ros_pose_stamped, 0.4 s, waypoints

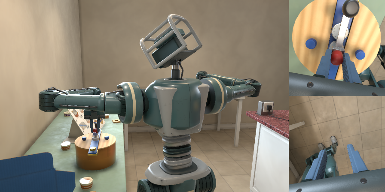R 346 -367 250, 0 1 -100, -27 -96 -1, 43. L 347 310 186, 0 0 -100, -26 -96 0, 23. Base. Camera -889 504 654, 91 -36 -22, -36 -93 1
right_pose: {position: {x: 0.3461, y: -0.3666, z: 0.2496}, orientation: {x: -0.991, y: 0.135, z: 0.001, w: 0.003}}
right_gripper: {position: 0.0426}
left_pose: {position: {x: 0.3466, y: 0.3099, z: 0.1860}, orientation: {x: -0.991, y: 0.133, z: 0.001, w: 0.002}}
left_gripper: {position: 0.0229}
base: {forward: 0.0000, left: 0.0000, turn_left: 0.000}

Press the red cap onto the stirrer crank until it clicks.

right_pose: {position: {x: 0.3478, y: -0.3647, z: 0.2499}, orientation: {x: -0.991, y: 0.135, z: 0.004, w: -0.001}}
left_pose: {position: {x: 0.3474, y: 0.3117, z: 0.1940}, orientation: {x: -0.992, y: 0.130, z: 0.007, w: 0.003}}
left_gripper: {position: 0.0000}
base: {forward: 0.0002, left: -0.0001, turn_left: 0.000}
